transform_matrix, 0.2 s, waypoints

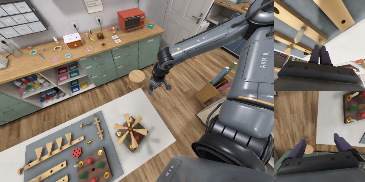R 370 -385 298, 0 0 -100, 0 100 0, 94. L 543 629 75, 41 11 -91, -26 97 1, 12. Base. Camera 209 -47 863, 37 -35 -86, -69 -72 0
right matrix: -1.000 0.000 0.001 0.370 0.000 1.000 0.002 -0.385 -0.001 0.002 -1.000 0.298; gripper: 0.094
left matrix: -0.877 -0.257 0.406 0.543 -0.230 0.966 0.114 0.629 -0.422 0.007 -0.907 0.075; gripper: 0.012
base: 0.000 0.000 0.000

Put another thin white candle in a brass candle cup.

right matrix: -1.000 0.000 0.001 0.370 0.000 1.000 0.003 -0.385 -0.001 0.003 -1.000 0.297
left matrix: -0.898 -0.155 0.411 0.536 -0.139 0.988 0.067 0.611 -0.417 0.003 -0.909 0.147; gripper: 0.000
